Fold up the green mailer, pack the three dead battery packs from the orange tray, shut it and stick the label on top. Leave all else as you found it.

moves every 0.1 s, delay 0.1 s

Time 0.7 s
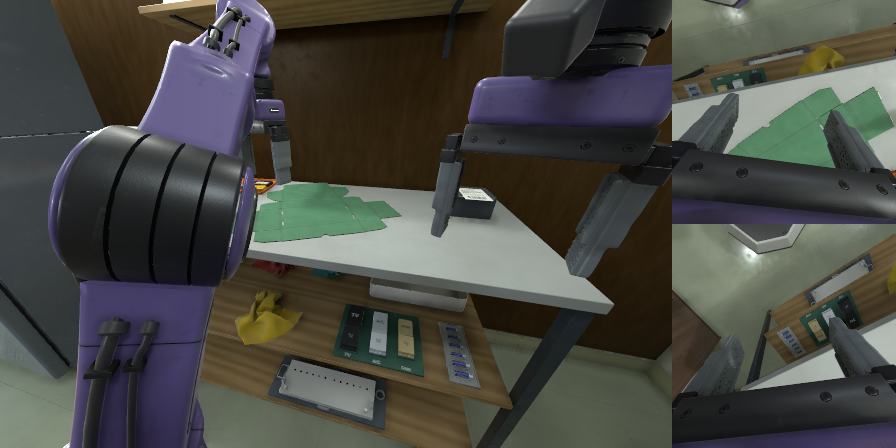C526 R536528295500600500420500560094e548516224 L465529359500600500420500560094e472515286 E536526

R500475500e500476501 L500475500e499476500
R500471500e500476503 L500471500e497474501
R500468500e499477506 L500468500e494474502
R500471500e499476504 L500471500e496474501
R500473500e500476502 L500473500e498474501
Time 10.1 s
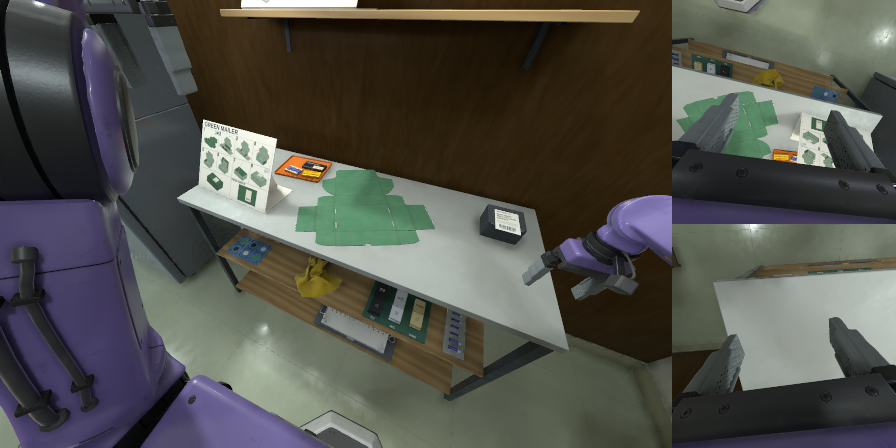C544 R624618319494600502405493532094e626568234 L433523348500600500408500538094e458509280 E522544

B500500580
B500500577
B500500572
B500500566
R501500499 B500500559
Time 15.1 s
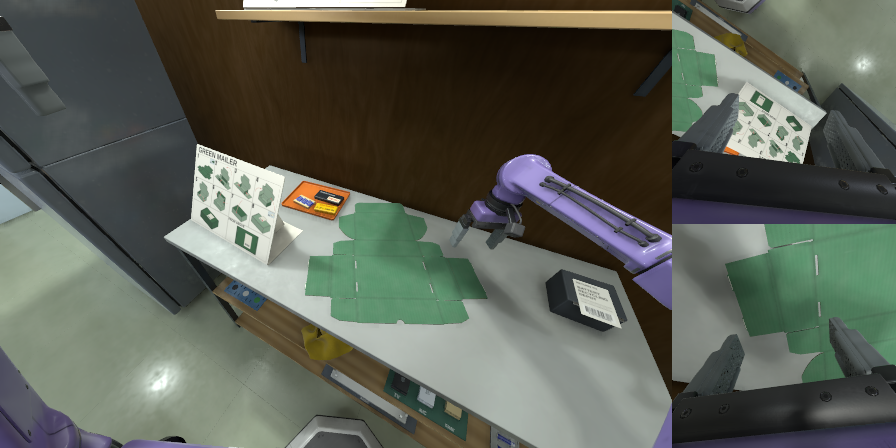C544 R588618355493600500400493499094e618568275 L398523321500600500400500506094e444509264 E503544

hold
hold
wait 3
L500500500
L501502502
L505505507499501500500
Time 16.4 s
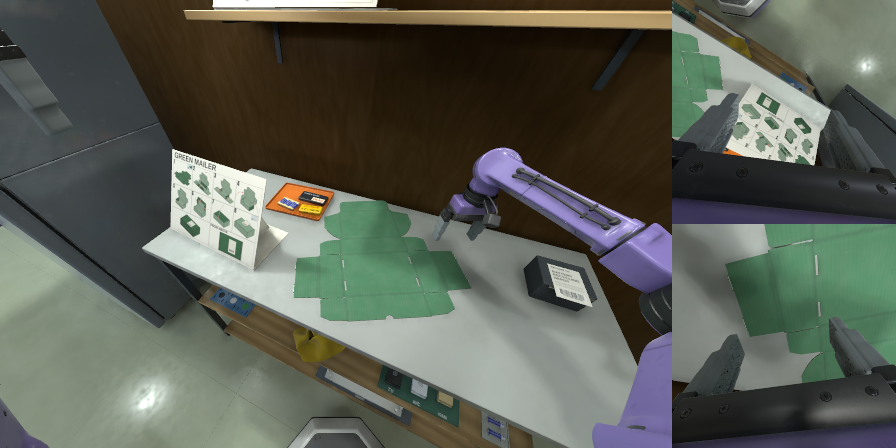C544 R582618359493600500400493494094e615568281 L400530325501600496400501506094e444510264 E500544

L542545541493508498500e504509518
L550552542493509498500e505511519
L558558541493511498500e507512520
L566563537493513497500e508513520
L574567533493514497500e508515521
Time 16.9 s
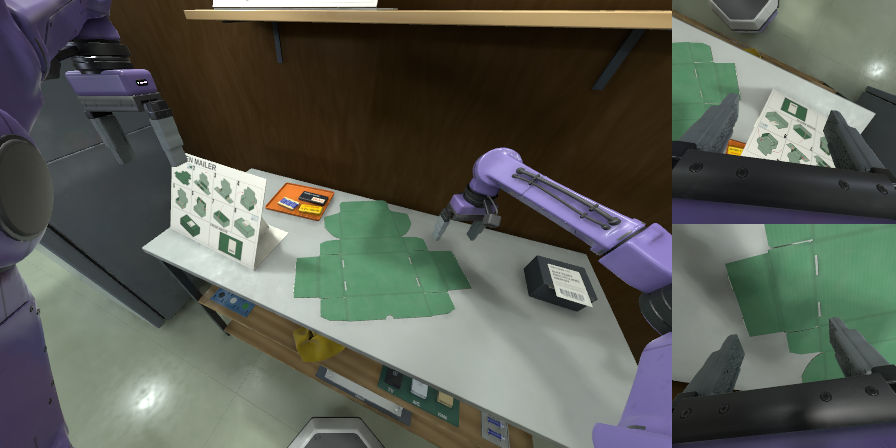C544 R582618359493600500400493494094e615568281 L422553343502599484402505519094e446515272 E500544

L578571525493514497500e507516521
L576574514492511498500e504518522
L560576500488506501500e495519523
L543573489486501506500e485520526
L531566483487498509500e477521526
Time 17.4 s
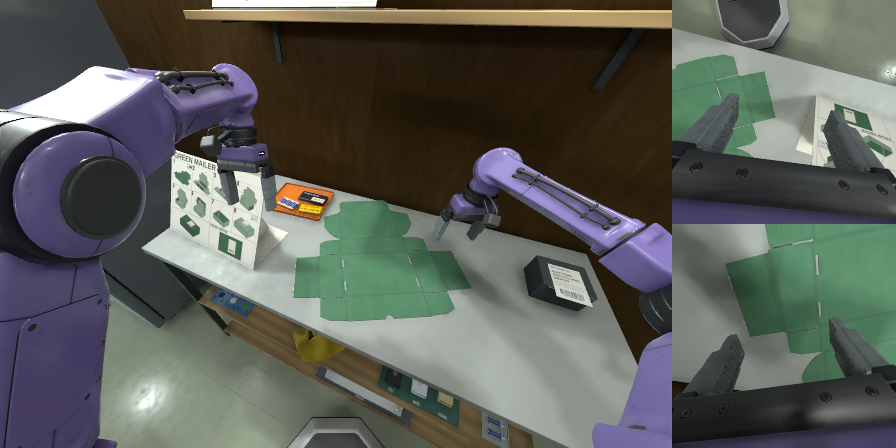C544 R582618359493600500400493494094e615568281 L453585350499595468406510534094e448522283 E500544

L528557482491498510500e474523525
L529547484495498509500e474524523
L531537489500498508500e474525521
L532528494505498505500e474525519
L531520499509496503500e474525516
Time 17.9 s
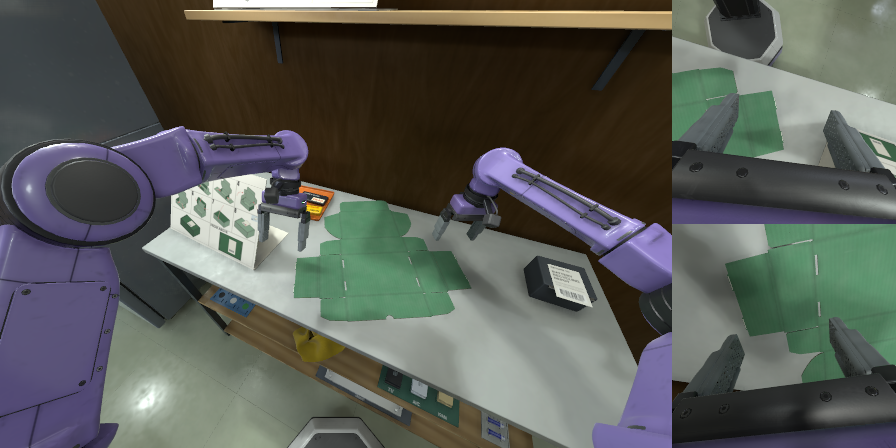C544 R582618359493600500400493494094e615568281 L468610343486590460405498530094e435535296 E500544

L529511503512494500500e474524513
L527504508514492498500e475523510
L524497512515491496500e476522508
L520492515515489495500e478521507
L516489517515488494500e479520505
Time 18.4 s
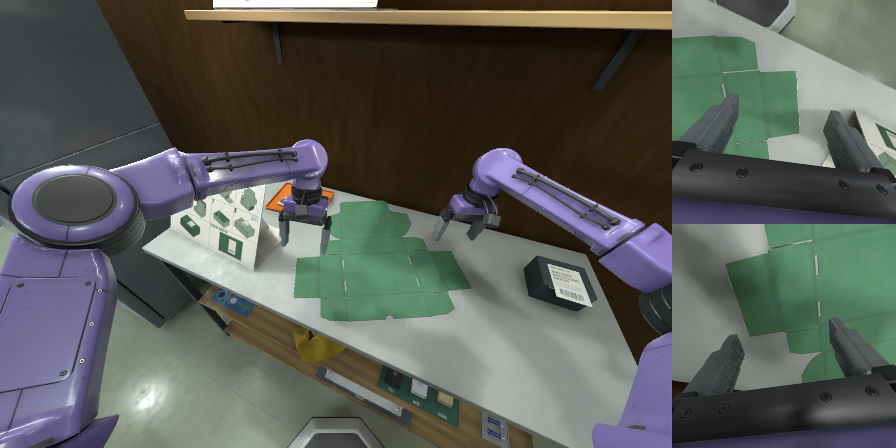C544 R582618359493600500400493494094e615568281 L479612346491597476402496519094e427544300 E500544

L512487518514488493500e481518504
L509486518513488493500e483515502
L506485516511489493500e485512501
L504487513509491495500e488510500
L502490510507493496500e491509501
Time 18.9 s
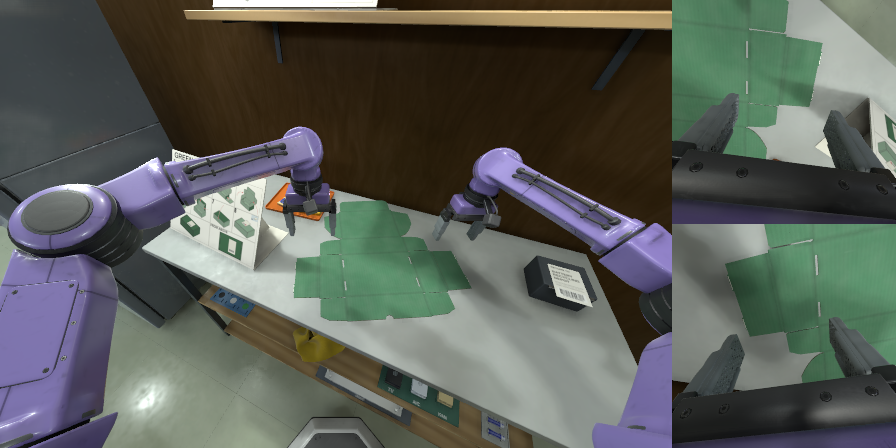C544 R582618359493600500400493494094e615568281 L484606353503600495400504500094e419551302 E500544

L501493507504495497500
hold
hold
L500500500
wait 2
R500505505500500500493 L499508506500500500488
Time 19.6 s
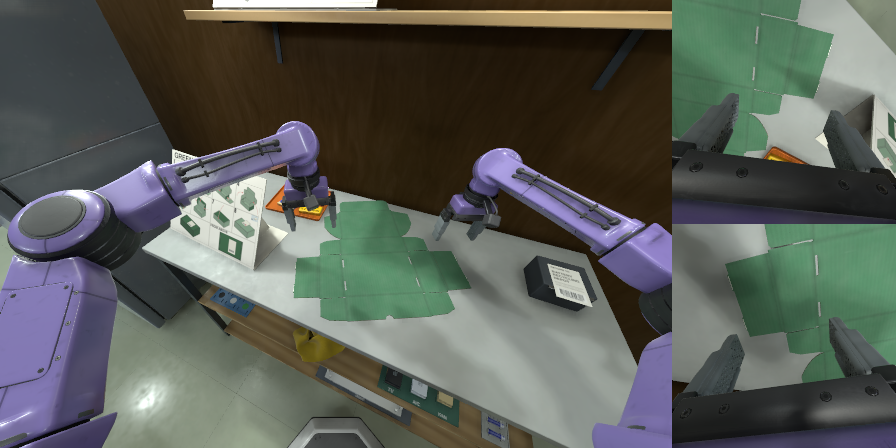C544 R582618359493600499400493494094e615568281 L484603356507600500400507495094e416554302 E500544

R499512510500500500481 L499517513501500500466
R499520518 L498529522
R498526523500500500485 L498537529500500500476e514524510
R498531528 L498543533e520528512
R498534530500501500485 L499547533500500500490e522532511
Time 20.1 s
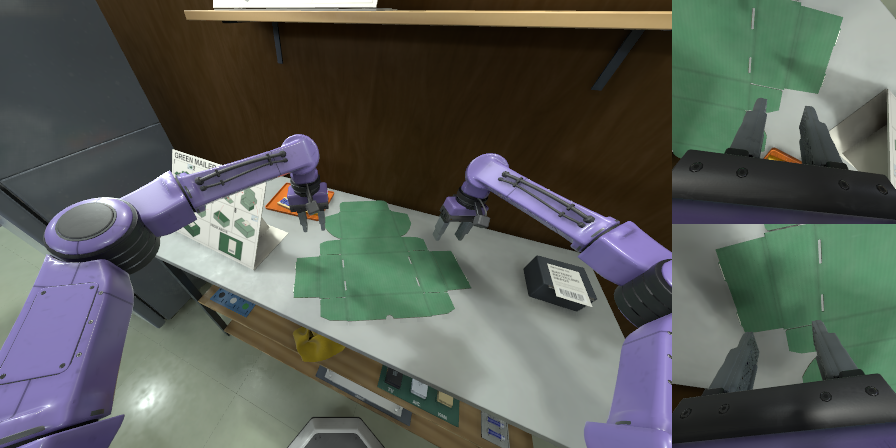C544 R582626366493600499400493494060e612570285 L484614364507600500400507495038e420558304 E500544

R498535532 L500550531e523531508
R498535531501501500489 L501552527e525531507
R498532529 L503552522e524531504
R498528525501500500494 L504548517
R499522520 L504539512
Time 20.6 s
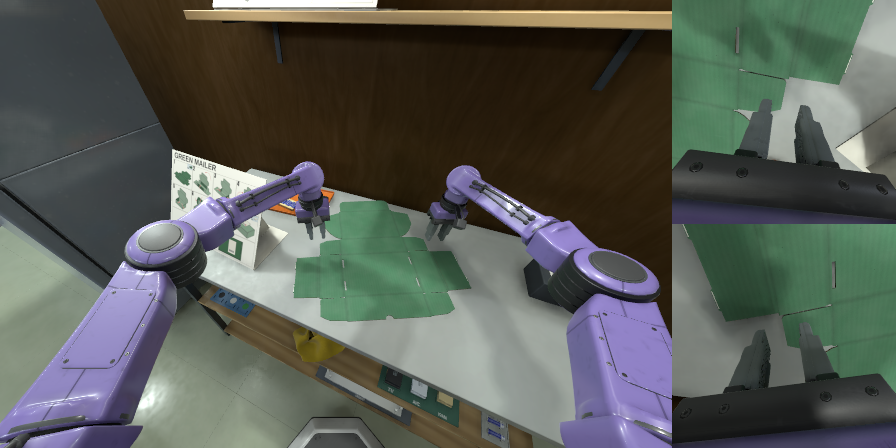C544 R581641379493600499400493495028e599577296 L484637376507600499400507495028e431573308 E500544

R499516514 L502529508
R500509508 L501516504
hold
L501501500
R500500500 L500500500501500500500
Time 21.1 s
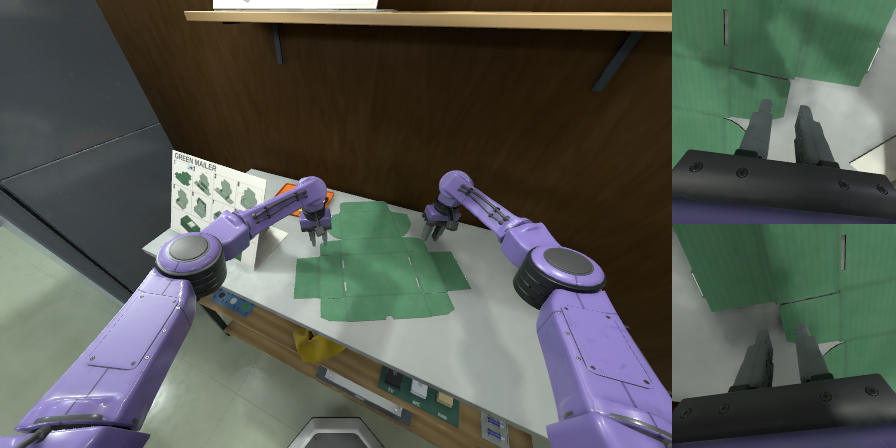C544 R581647384493600499400493495028e589582301 L485647379507600500400507495028e438580308 E500544

L500500500
hold
hold
R499507499 L500507500
R499514498 L501514499
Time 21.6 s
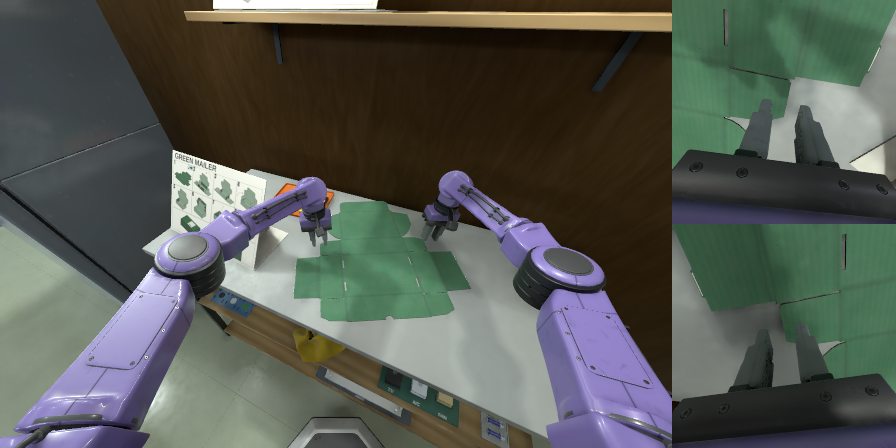C544 R581647384493600499400493495028e589582301 L485647379507600501400507495028e437580308 E500544

R499520498 L501520498
R498519499e500511498 L501519499
R499515499 L501515499
R499511499 L500511499
R500507500 L500508500
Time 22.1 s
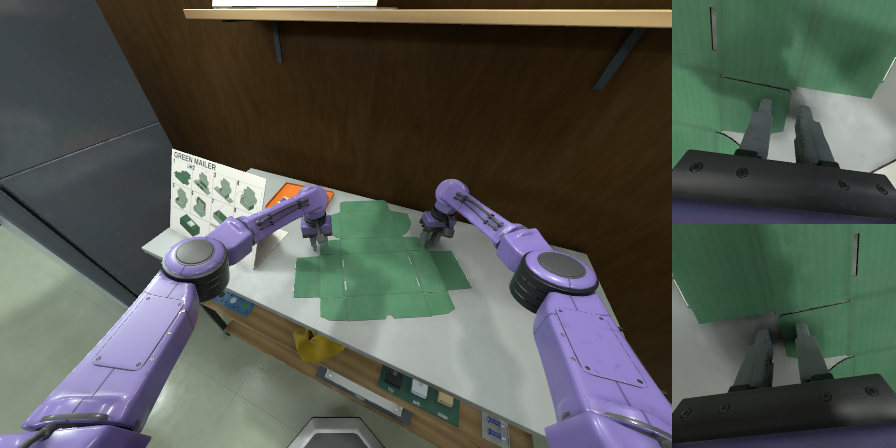C544 R580654383493600499400493495028e589584301 L486654379507600501400507495028e439583308 E500544

R500506500 L500507500
R500504500
hold
hold
R498502500 L502502500
R496501500 L505501500
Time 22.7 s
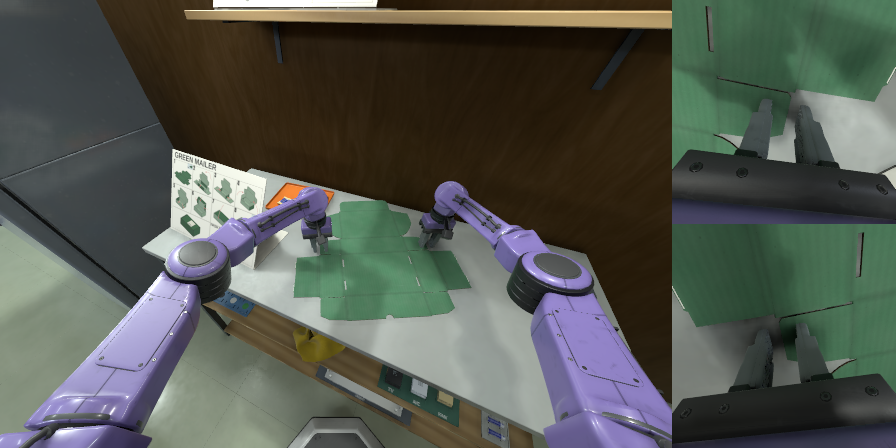C544 R580655384493600500400493495028e588585302 L486655379507600501400507495028e439584309 E500544

R493500499 L507501500
R492501500500500500500 L508501500
R493501500 L508501501
R493501499 L507501501
R495501497500501500500 L505501499500501500500
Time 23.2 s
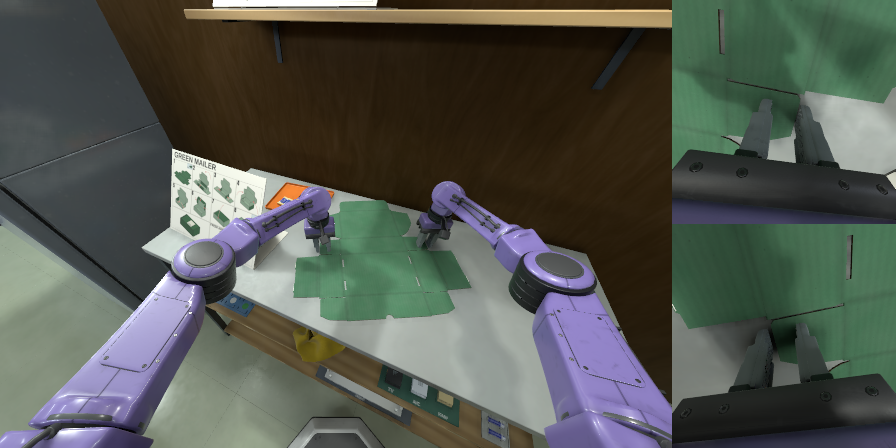C544 R577655383493600500400493495027e589585301 L489655379507600501400507495028e443584308 E500544

R497501494 L503501497
R498501490500502500500 L503501494500502500500
R497501486500502501500 L503501492500503500500
R497501481500503501500 L503501490500504499500
R497501478499504501500e525499485 L503501489500504499500
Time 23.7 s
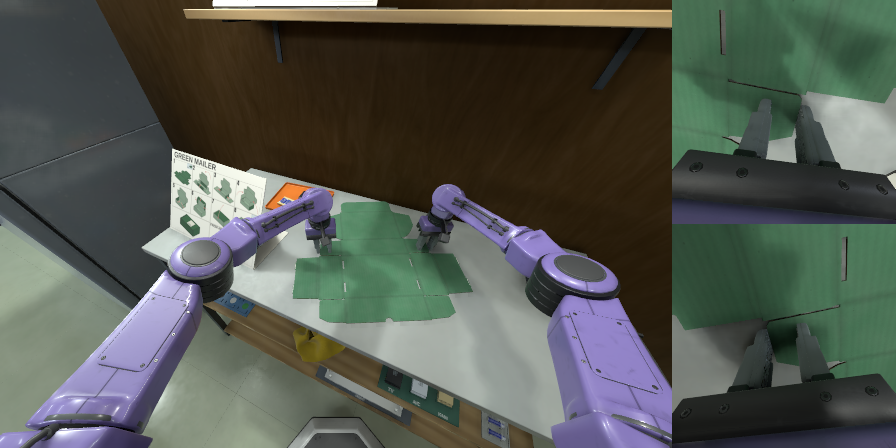C544 R577655380494600500400494497029e594583299 L489655377506600501400506497029e441583308 E500544

R497501476499504501500e525499484 L503501487499504499500
R497501476499504501500 L503501487499504499500e486500499
R496501476500504501500 L503501486499504499500
R496501476500504501500 L503501486500504499500
R496501476499504501500 L504501486500504499500
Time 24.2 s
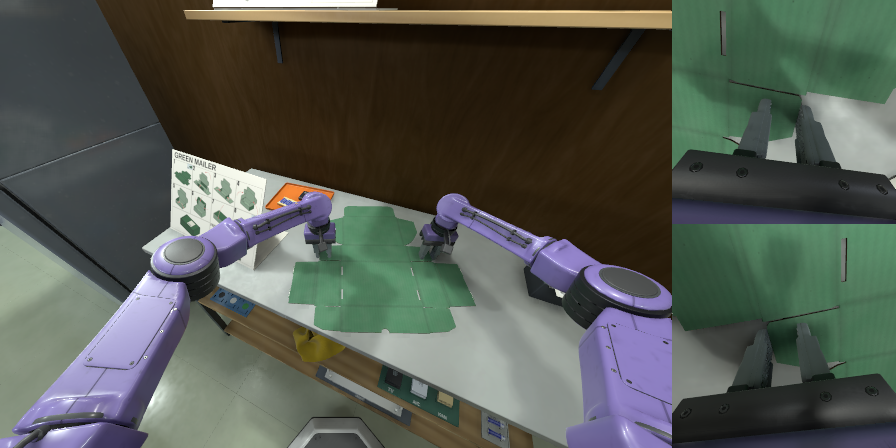C544 R577655369494600501400494504029e605582292 L489655372506600500400506503029e434582308 E500544

R496501476499504501500 L504501486500504499500
R496501476499504501500 L504501486499504500500
R496501476500504501500 L504501486499505500500
R496501476500504501500 L504501486499505499500
R497501476499504501500 L504502486499505499500
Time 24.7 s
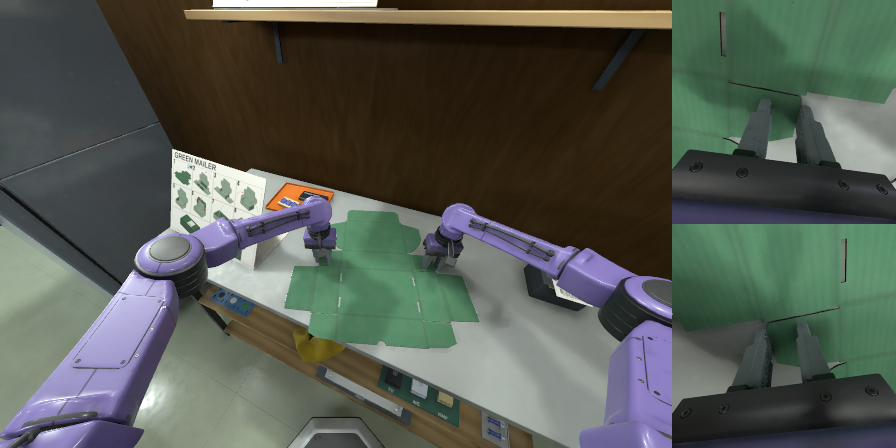C544 R577655359494600501401494509030e613580285 L489655367506600500401506509030e429580308 E500544

R496501476499504502500 L504501486499504499500
R496501476499504502500 L504501486500504499500
R496501476500504501500e513502483 L504501486500504499500e490503498
R496501476500504501500 L504501486499505499500e490502497
R497501476500504501500 L504501486499505499500
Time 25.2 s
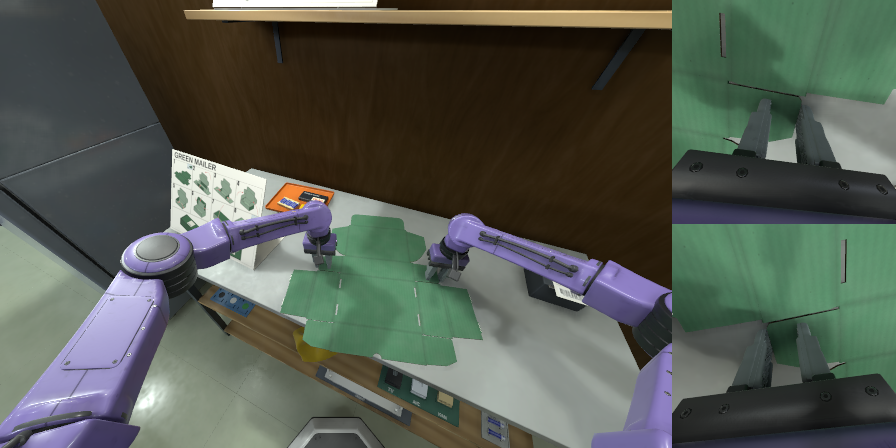C544 R576655348494600502401494515030e619579278 L489655362506600500401506515029e425579308 E500544

R497501476499504501500 L503502486499504499500
R497501478499504501500 L503502487499504499500
R498501480499503501500 L502502490
R500501487500502501500 L500502493
R503502493 L497502497
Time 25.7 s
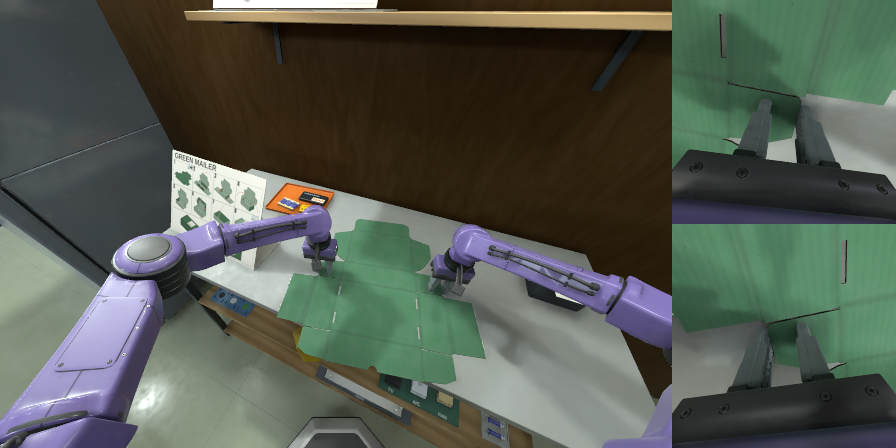C544 R576656339494600502402494520029e623579271 L489656357506600499402506520029e422579307 E500544

R502502497 L498502499500501500500
R501501499 L500502499
R498501500 L502502499
R497501501 L503501499
R497498501 L504499499
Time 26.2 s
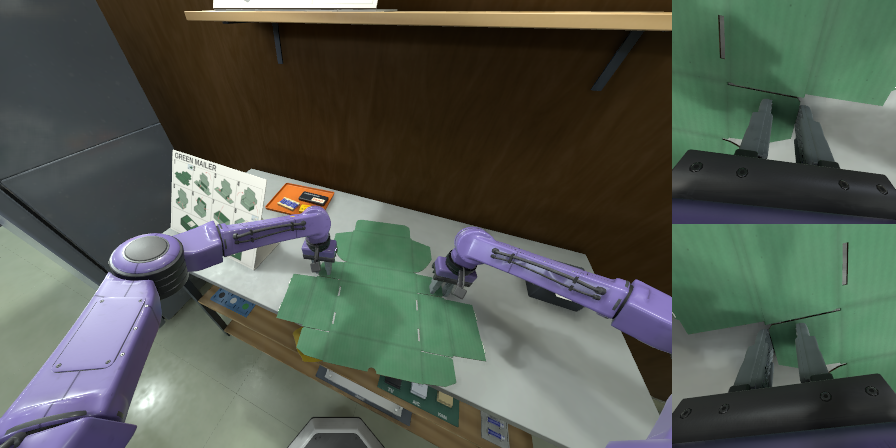C544 R576656338493600502402493521028e624579269 L489656357507600499402507521028e421579307 E500544

R497495501 L504496499
R496492501 L505492499
R495489501 L505489498
R494486501 L506486498
R492484501 L507485497e500497500
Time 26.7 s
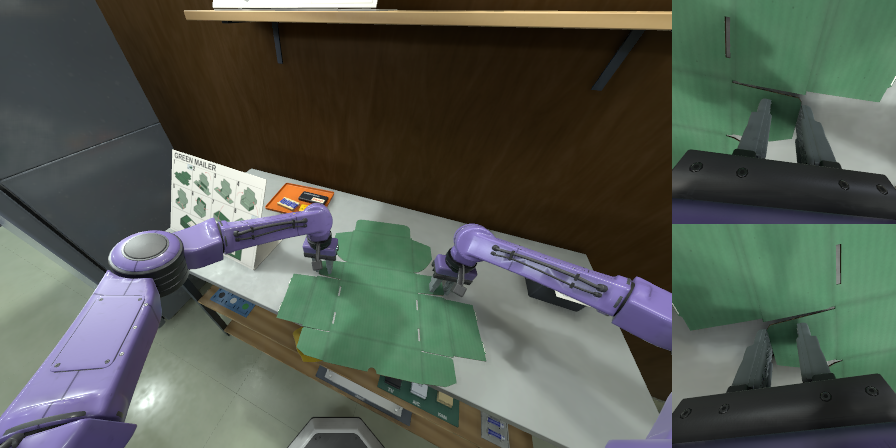C544 R575653338494600501402494521030e624578269 L490653356505600499402505521030e422578307 E500544

R490483502 L510483497
R488483503 L512483497
R485482504500500502500 L515482496499500497500
R482482504501500504500 L518483496499500496500
R478483505501500506500e497498505 L522484495499501494500
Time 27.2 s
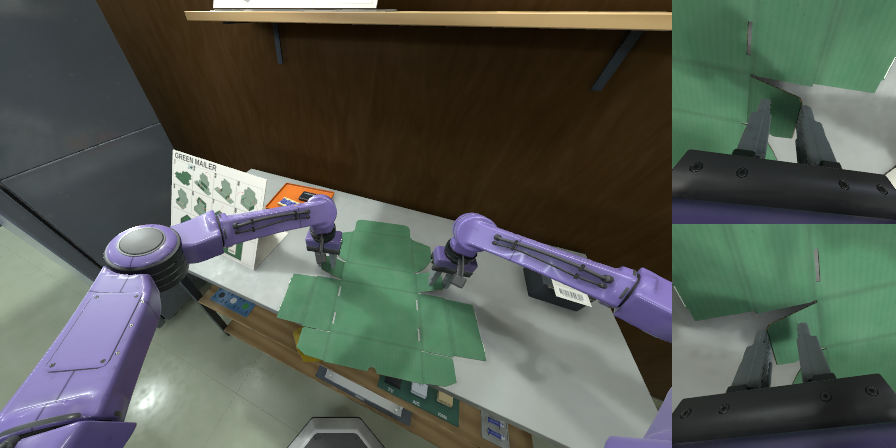C544 R572645339494600501402494521028e623575271 L493645356506600499402506521028e423574308 E500544

R477483506502500506500e497500505 L523483496499500494500
R473485506501500507500 L527484494498500493500
R469489506502500507500 L531488493498500493500
R467495507502500508500 L533495493499500492500
R465502508502500508500 L534502493499500492500e513509502
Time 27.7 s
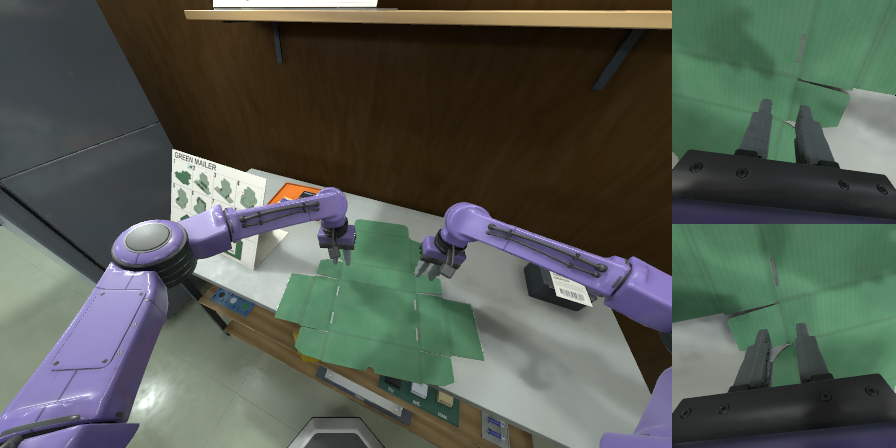C544 R560638341484599503404484521028e621574274 L505638353516599497404516521028e427572308 E500544

R467510507501500508500 L533511493498500492500e514515502
R469517506502500508500 L530518494498500492500
R476524505502500508500e494515507 L524524495499500492500e508511500
R483528504502500508500 L518527496499500492500e505522500
R490526502502500507500 L511526497499500493500e500524499
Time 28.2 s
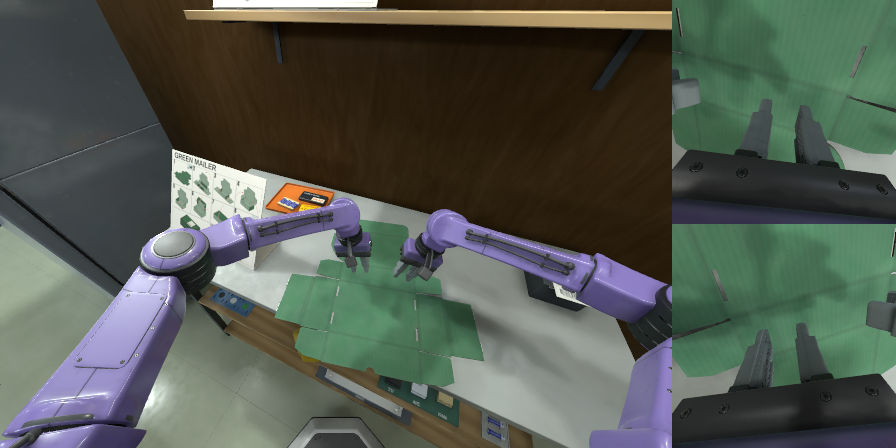C544 R546645344472596506406472520028e617577279 L519645350528596494406528520028e434578308 E500544

R494521500502500505500 L505522499499500495500
R498513500501500503500 L501513500500500497500
hold
hold
L500500500
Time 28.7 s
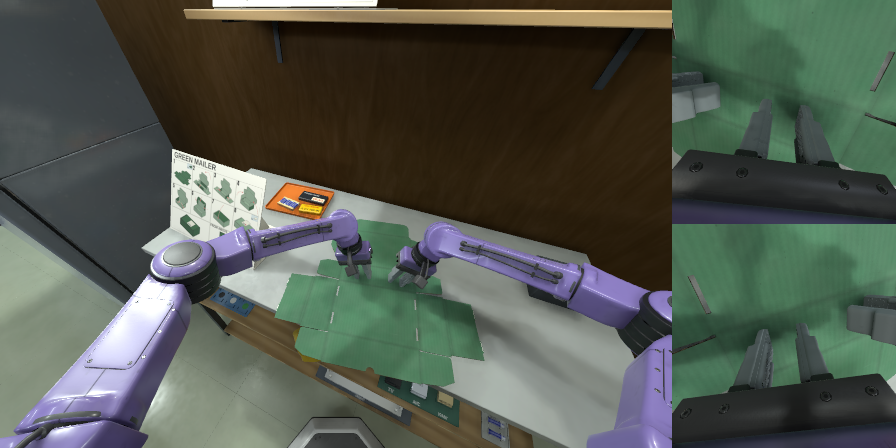C544 R544652344467594507408466520028e617581279 L521652349533594493408534520028e434584308 E500544

hold
R502499500 L498499501
R510497498500500497500 L489497503500500503500
R522495496499500494500 L477495505501500506500
R537491494498500489500 L462492508502499510500e484488500
R548490492497500486500 L450490511503499512500e478486499
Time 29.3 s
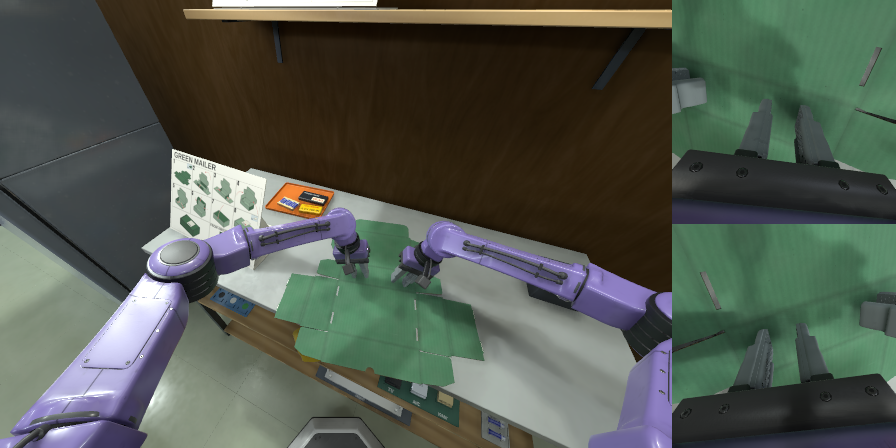C544 R548651344469595507407469520028e618580278 L517651350530595493407531520028e432583308 E500544

R556493490497500485500 L442492513503499514500e475486497
R558499490497500486500 L439496514503500514500
R554507490497500489500 L444505512502500512500
R543513491497500492500 L453511510501500509500
R526517495498500495500 L471517506
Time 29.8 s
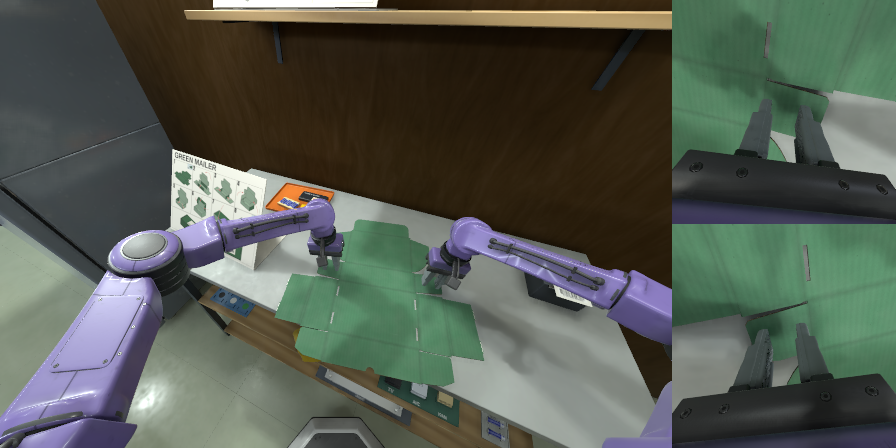C544 R573650339490599503403490521028e624577269 L491650357510599499403510520028e420577307 E500544

R509517498 L487518503500500503500e498509499
R498512501e498506503 L501514500
R494507501 L506508498
R493502501 L508503498
R492500501 L508501498
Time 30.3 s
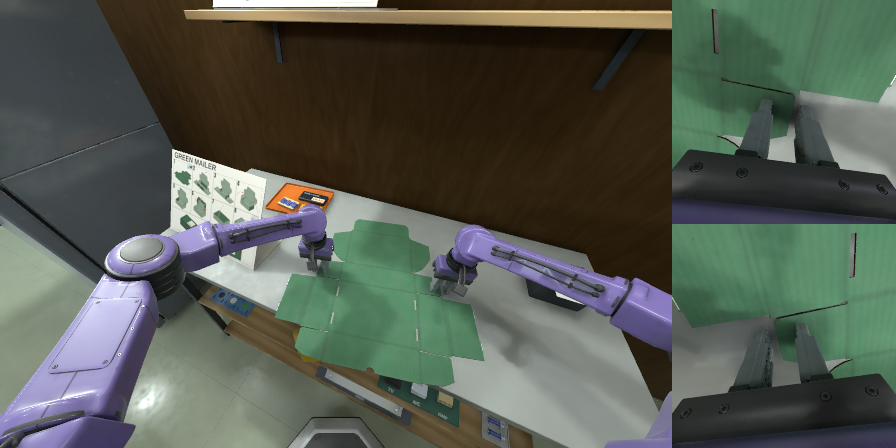C544 R576655339493600501402493521028e623579270 L487655357507600499402507520027e421579307 E500544

R494498501 L506499499
R496495501 L504496500
R496492501 L504492499
R495489501 L505489498
R494486501 L506486498
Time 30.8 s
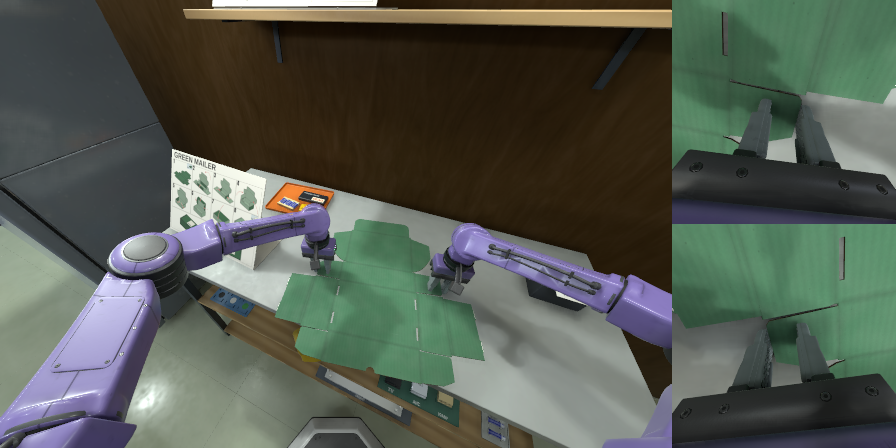C544 R575654339494600501402494521029e623578270 L488654357506600499402506520029e421578307 E500544

R493484501 L508485498
R491483502 L510483498
R489483503 L512483497
R485483503501500502500 L515483496500500497500
R482483504501500504500 L518483496499500496500e505495501
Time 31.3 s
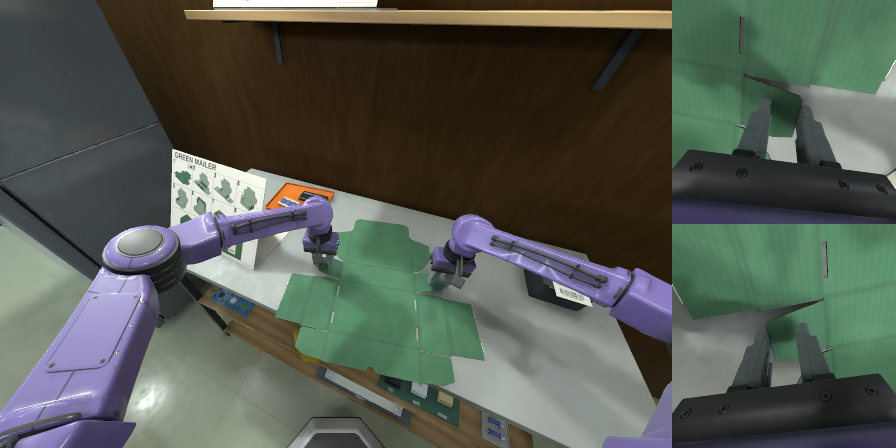C544 R573647340494600501402494521030e623576272 L490647357505600499402505520030e422574307 E500544

R478483505501500506500 L523483495499501494500e505498501
R474484505501499507500 L527485494498501493500e507499501
R469489506501500508500 L532489493498500492500e510502502
R466494507501500509500 L536494493498500492500e513503502
R463501508501500509500 L538501492498500491500e514509503
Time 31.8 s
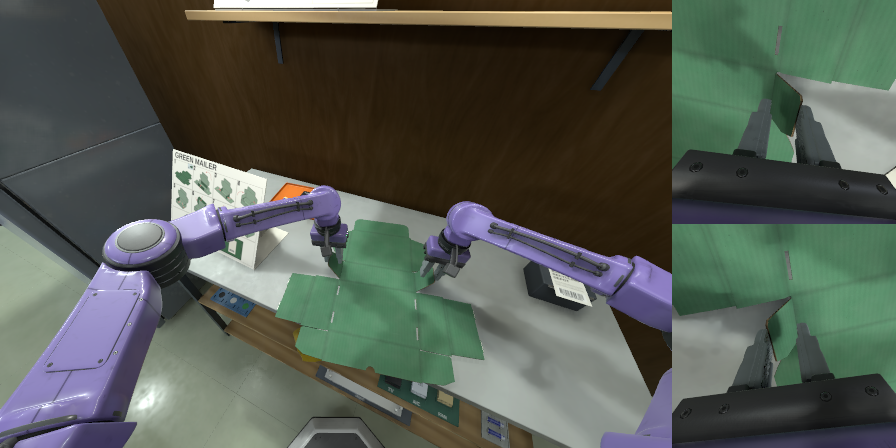C544 R564638342489599503403489520029e621573275 L499638356512599498403512520029e426572308 E500544

R464509508501500509500e492508512 L538509492497500491500
R465518508501500509500e492512512 L535519493497500491500
R469526507502500509500e493516511 L532527494497500491500
R477534505501500508500e494516506 L525534496498500492500
R482529505502500508500e497516503 L519528497499500492500
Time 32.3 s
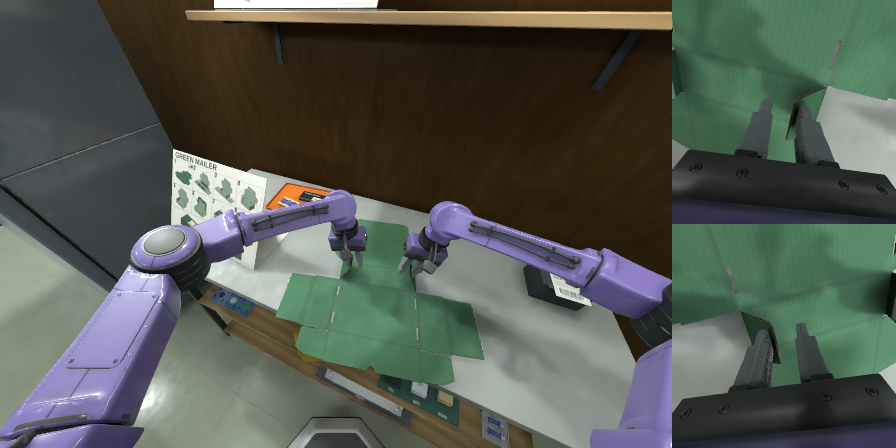C544 R549641345477597504405476520028e617576280 L515641352524597495405524520028e432577309 E500544

R489525501502500507500e500513499 L511525496499500493500
R493520500502500506500 L505520497499500494500
R497513500 L502513499
hold
L500502501
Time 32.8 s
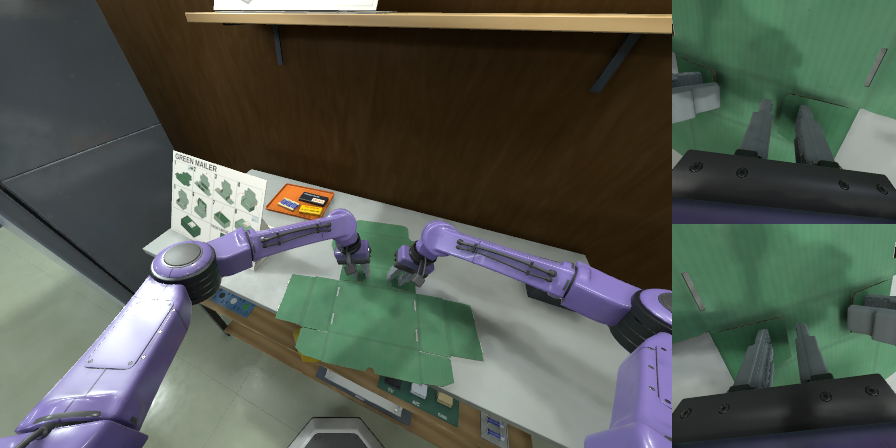C544 R543653346467594507408466519028e616582281 L520653350533594493408534519027e433585308 E500544

hold
hold
R502491499499500498500 L497492500501500502500
R504480497499500496500 L495480500501500504500
R507466495499500493500 L492466499502500507500e498476502
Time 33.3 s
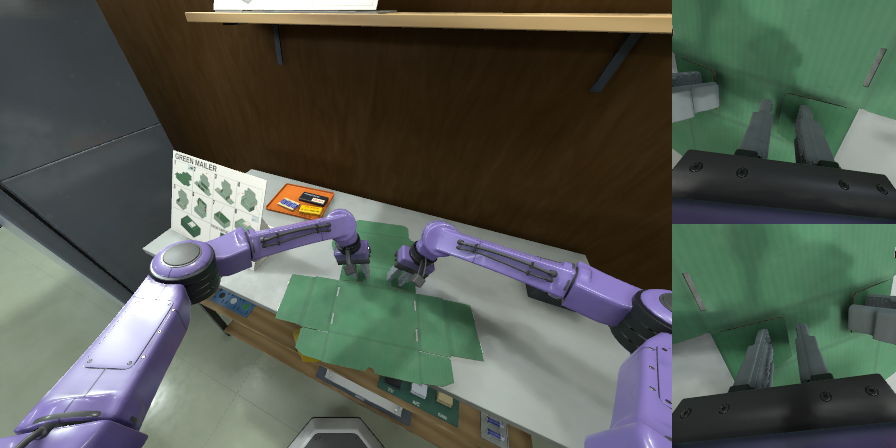C544 R544650345469595506407468519028e616581280 L519650350531595494407532520028e433583308 E500544

R507459493499500491500e502490500 L491459497502500509500e500472501
R507461494498500492500e499482500 L491461496502500509500e501475500
R506469496498500493500e498482502 L493469497501500507500e501478499
R504482498 L496482499
R501492499 L498492500
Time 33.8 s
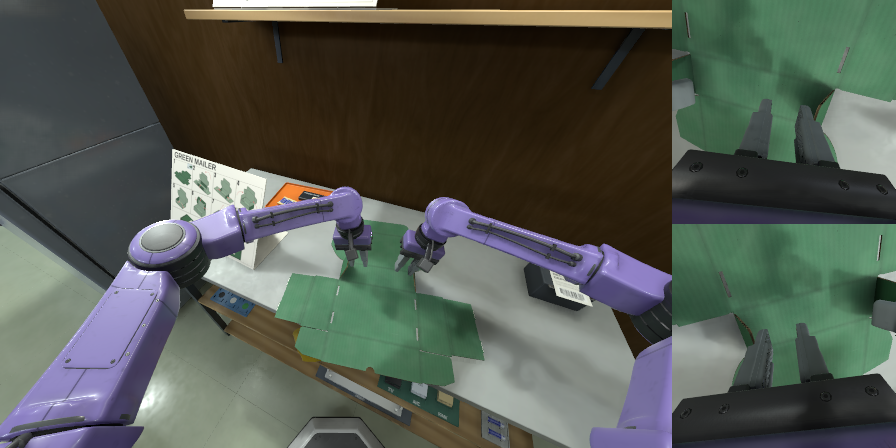C544 R547634343479598505404479520028e616573280 L516634349521598496404521520028e433572308 E500544

hold
hold
hold
hold
hold
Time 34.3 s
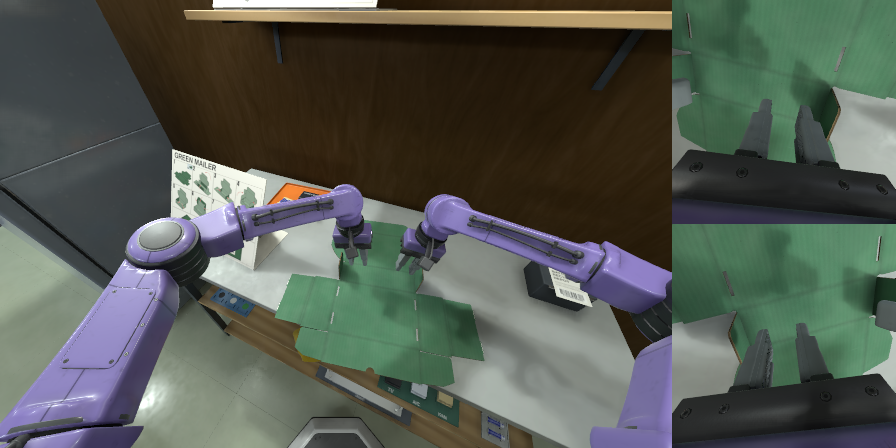C544 R547634343480598504404479520028e616573281 L516634349520598496404521520028e433571308 E500544

hold
B496500496
B483500484
B467501468
R502497494 L502497494 B455502454
